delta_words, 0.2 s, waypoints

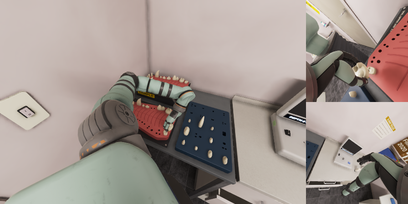R 462 -16 -2, 0 100 0, 85 0 52, 81, tips 13 -10 103, 18 89 104, 3 90 105. L 93 525 349, 0 100 1, 65 -1 76, 45, tips 13 -10 105, 20 -67 105, 5 -67 105. Base. Head 58 44. Camera 609, 0 69 72, 100 0 0

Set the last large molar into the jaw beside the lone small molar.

R right 0 tipaway 0 L left 23 down 5 away 3 ccw 9 close 15t501486498i499508499m500506499 B500500500
